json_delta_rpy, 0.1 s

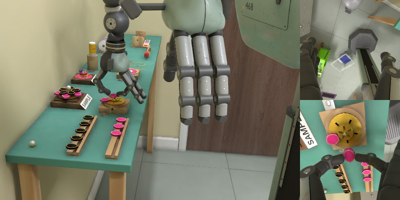R 419 -320 63, 4 2 -100, -91 42 -2, 19, tips 0 -20 129, 23 95 136, 0 17 130, -23 95 136. L 404 268 312, 0 0 -100, 0 -100 0, 126, tips 0 76 145, 23 -74 147, 0 -74 147, -23 -74 147. Base. Camera 570 704 488, -24 -89 -39, -97 24 4

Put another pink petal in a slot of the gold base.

{"right": {"position": {"x": -0.2, "y": -1.7, "z": -4.8}, "rotation": {"roll": 0.0, "pitch": 0.1, "yaw": 0.5}, "grip": 0.03}}
